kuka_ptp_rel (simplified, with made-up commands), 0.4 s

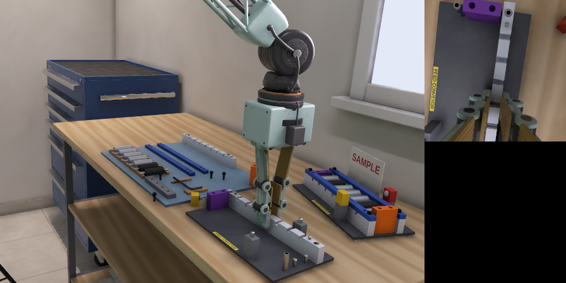R joints 20 73 57 0 51 71, 994 -353 43, 0 0 -100, 100 -1 0, 15. Torso joints 264. Base. Camera 421 -951 429, 55 79 -27, 83 -56 6

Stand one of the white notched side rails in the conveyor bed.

PTP_REL {A1 -0.01, A2 0.04, A3 -0.02, A4 -0.02, A5 -0.02, A6 0.52}
GRIP(26.4)
